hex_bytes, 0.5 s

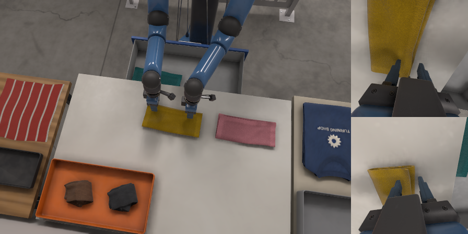R -113 1163 453, -1 100 -9, 14 9 99, 46. L 57 1162 416, -1 100 -9, 14 9 99, 46. Base. Camera 2039, -1 95 32, 100 1 0

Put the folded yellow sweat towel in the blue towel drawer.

80F8278D38008008008408128178DB80080080081B800800800
